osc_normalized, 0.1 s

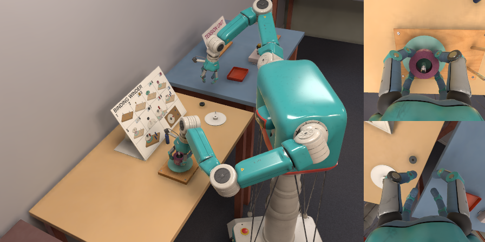R 307 -474 149, 17 -11 -98, -80 -60 -7, 44, tips 0 -28 123, 29 0 123, 0 29 123, -29 0 124. L 494 5 68, 25 -15 -96, 19 -96 20, 47, tips 0 29 123, 30 0 123, 0 -32 123, -32 0 123. Base. Camera 481 1189 1216, -1 -78 -62, -100 7 -7

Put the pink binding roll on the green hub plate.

[0.000, 0.000, 0.000, 0.000, 0.000, 0.000, 0.31, 0.000, 0.000, 0.000, 0.000, 0.000, 0.000, 0.000, 0.000, 0.000, 0.000, 0.000, 0.000, 0.001, 0.000, -0.014, 0.000, 0.000, 0.000, 0.48, 0.000, 0.000, 0.000, 0.000, 0.000, 0.000, -0.006, 0.000, 0.000, 0.000, 0.000, 0.000, 0.000, 0.000, 0.000]
